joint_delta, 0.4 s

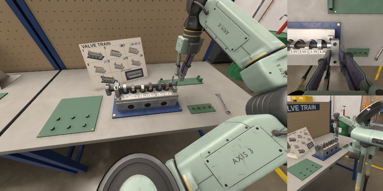R joints 80 114 -65 88 -65 113 18, 634 -243 214, 0 0 -100, 1 -100 0, 19. Torso joints 588. Base. Head -7 45. Camera 237 -10 460, 70 -9 -70, -12 -99 0

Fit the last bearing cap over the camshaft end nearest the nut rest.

R498501501510505497513494 B500500500 E500500
